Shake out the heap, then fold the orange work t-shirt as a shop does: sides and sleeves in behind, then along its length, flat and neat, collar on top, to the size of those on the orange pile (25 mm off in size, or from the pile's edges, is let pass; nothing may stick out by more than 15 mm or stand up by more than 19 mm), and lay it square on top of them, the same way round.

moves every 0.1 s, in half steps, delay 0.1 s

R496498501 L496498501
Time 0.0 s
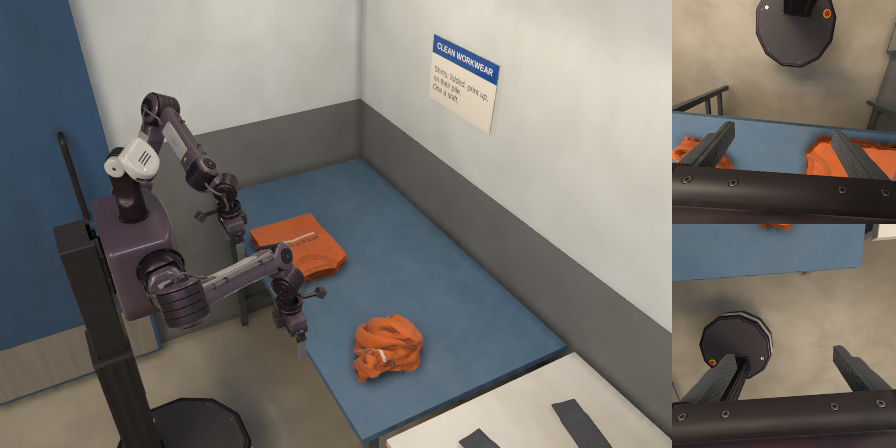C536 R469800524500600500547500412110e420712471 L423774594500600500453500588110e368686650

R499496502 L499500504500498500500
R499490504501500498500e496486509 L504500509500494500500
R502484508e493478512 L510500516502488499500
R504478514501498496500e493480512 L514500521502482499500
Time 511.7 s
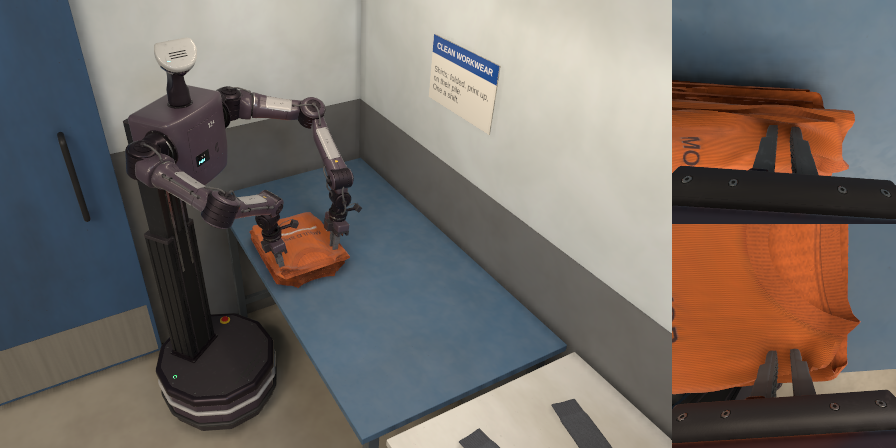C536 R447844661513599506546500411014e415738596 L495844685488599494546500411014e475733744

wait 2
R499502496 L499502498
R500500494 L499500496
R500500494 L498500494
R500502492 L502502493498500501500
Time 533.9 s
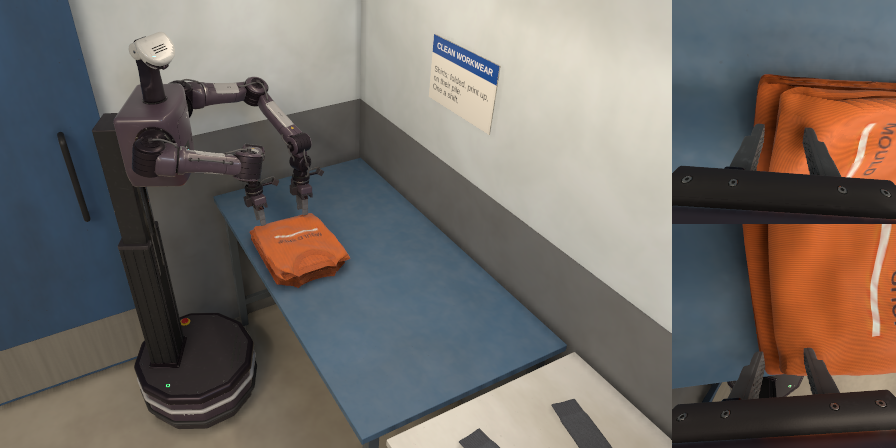C536 R424838718510599492546489412044e426739657 L464838736500599489546490412044e418730788

hold
R498500499
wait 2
R497502497 L497502497
R497506497 L497506497
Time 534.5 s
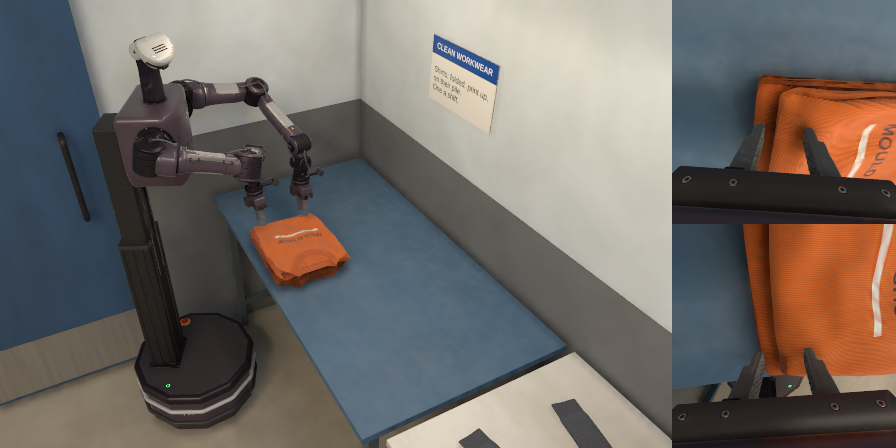C536 R423838718510599492546489412044e426739658 L464839736500599489546490412044e418731788

R499508498 L498508499
R498508499499500498500 L498506499
R498506499 L498506499
R498506499 L498508499
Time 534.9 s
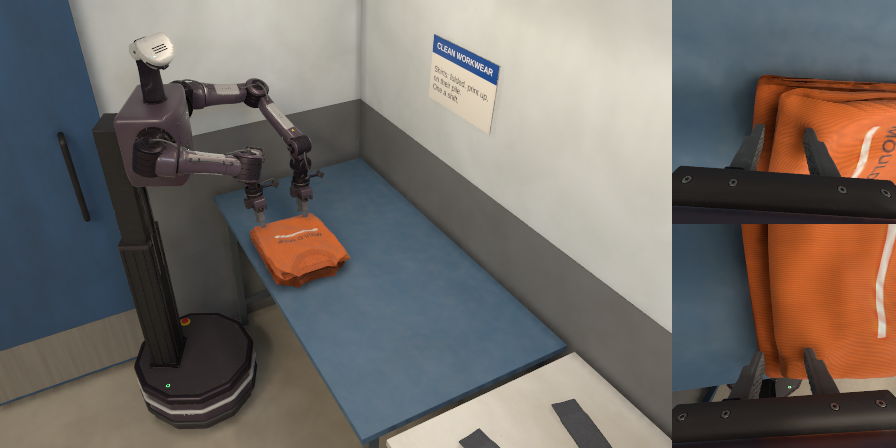C536 R423840718511599492546488412044e426740658 L464841736500599489546490412044e418732787

R499508498 L498508499498500499500
R499508498500502500500 L498506499
R498508499 L498506499
R497508497 L498508499
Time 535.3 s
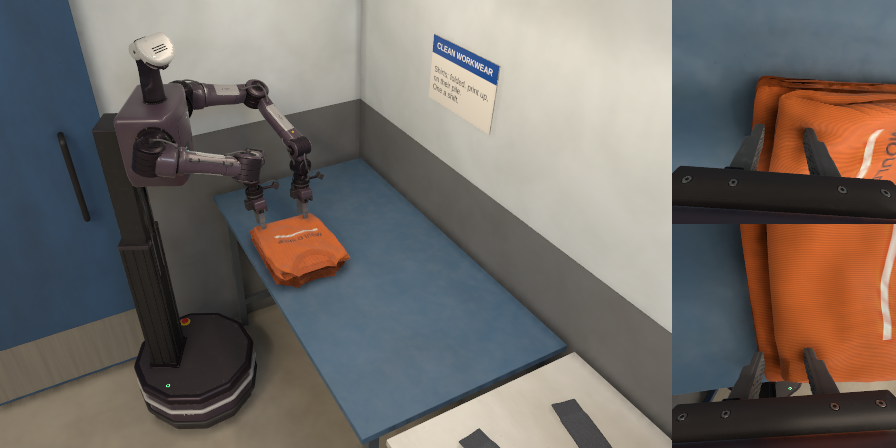C536 R424842718511599492545488411044e425741659 L464843736500599488546489412044e418733788

R497506497 L498508499
R497506497 L498506499
R498508499 L498506499
R499508498 L498506499
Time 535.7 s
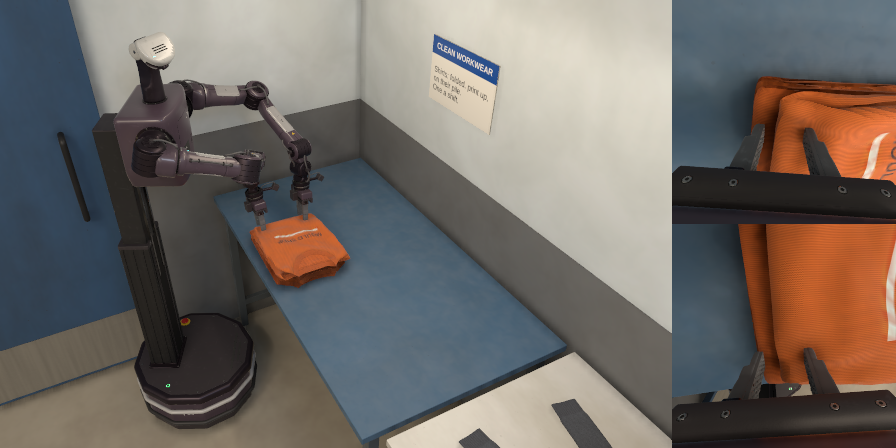C536 R423844718511599492545488411044e425742659 L464845736500599488545489412044e418734787

L498504501
R498502499
hold
hold
hold
